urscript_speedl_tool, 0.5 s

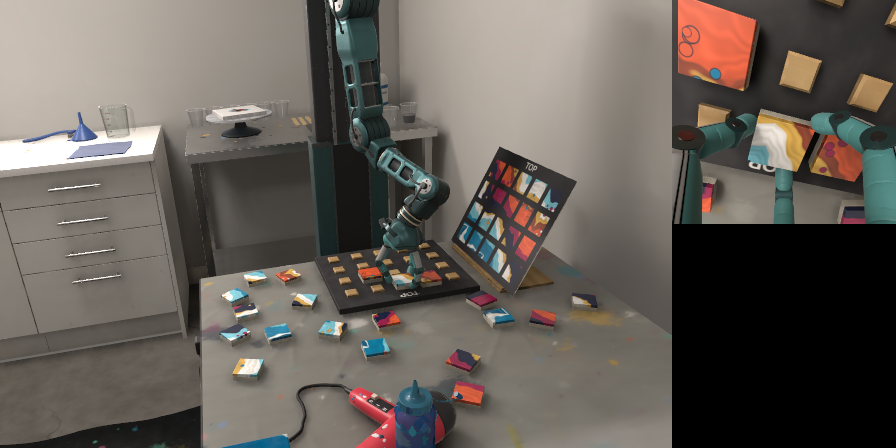R 135 665 1275, 0 100 1, 100 0 -1, 58, tips 0 -36 152, 33 19 152, -33 19 152. Base. Camera 705, -2 37 93, 100 6 0

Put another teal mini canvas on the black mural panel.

speedl(in_tool([-0.001, -0.001, 0.007, 0.00, 0.00, 0.00]), a=5)
rq_move(154)
set_thumb([0.000, -0.012, 0.003])
set_index([0.019, 0.007, 0.004])
set_middle([-0.019, 0.009, 0.005])
set_base([0.000, 0.000, 0.000])
